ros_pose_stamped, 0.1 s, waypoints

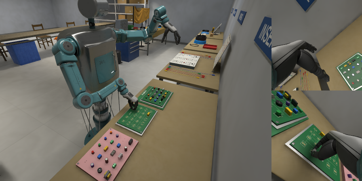R 361 -17 23, 5 -1 -100, 100 2 5, 2, tips 15 35 124, 16 58 126, 7 45 63. L 471 349 449, 0 0 -100, -100 0 0, 96, tips 15 12 123, 21 -106 124, 4 -106 125. Base. Camera 754 -714 682, -40 75 -53, 88 48 1
right_pose: {position: {x: 0.3612, y: -0.0165, z: 0.0226}, orientation: {x: 0.699, y: 0.714, z: 0.014, w: 0.019}}
right_gripper: {position: 0.0021}
right_thumb: {thumb_x: 0.0154, thumb_y: 0.0346, thumb_z: 0.1239}
right_index: {index_x: 0.0162, index_y: 0.0582, index_z: 0.1258}
right_middle: {middle_x: 0.0068, middle_y: 0.0450, middle_z: 0.0630}
left_pose: {position: {x: 0.4706, y: 0.3495, z: 0.4485}, orientation: {x: -0.707, y: 0.707, z: -0.001, w: 0.001}}
left_gripper: {position: 0.0960}
left_thumb: {thumb_x: 0.0152, thumb_y: 0.0120, thumb_z: 0.1231}
left_index: {index_x: 0.0212, index_y: -0.1057, index_z: 0.1242}
left_middle: {middle_x: 0.0041, middle_y: -0.1062, middle_z: 0.1253}
base: {forward: 0.0000, left: 0.0000, turn_left: 0.000}

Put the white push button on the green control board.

right_pose: {position: {x: 0.3610, y: -0.0166, z: 0.0230}, orientation: {x: 0.700, y: 0.713, z: 0.016, w: 0.020}}
right_gripper: {position: 0.0097}
right_thumb: {thumb_x: 0.0153, thumb_y: 0.0287, thumb_z: 0.1240}
right_index: {index_x: 0.0151, index_y: 0.0658, index_z: 0.1249}
right_middle: {middle_x: 0.0068, middle_y: 0.0430, middle_z: 0.0660}
left_pose: {position: {x: 0.4703, y: 0.3500, z: 0.4477}, orientation: {x: -0.707, y: 0.707, z: 0.000, w: 0.000}}
base: {forward: -0.0001, left: -0.0004, turn_left: 0.000}
